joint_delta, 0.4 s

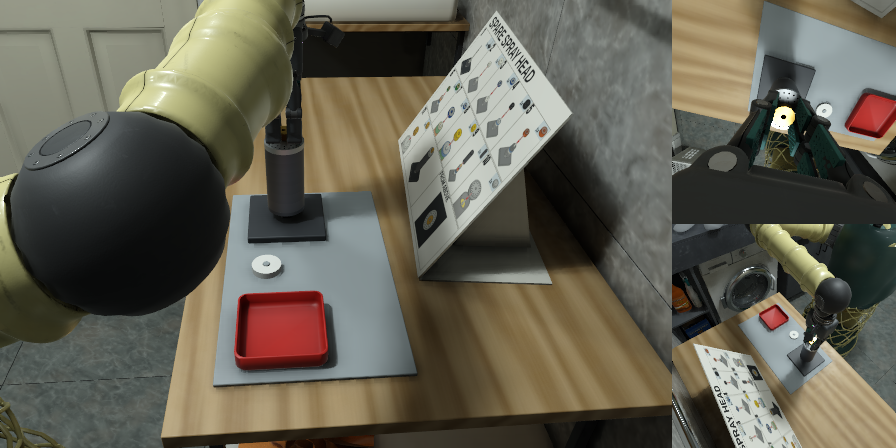R joints 112 5 92 87 -68 -95 -95, 642 243 174, 0 0 -100, -2 -100 0, 24. Torso joints 425. Camera 644 -502 540, 8 80 -59, 100 -9 2

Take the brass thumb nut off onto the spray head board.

R468497542498469466103491
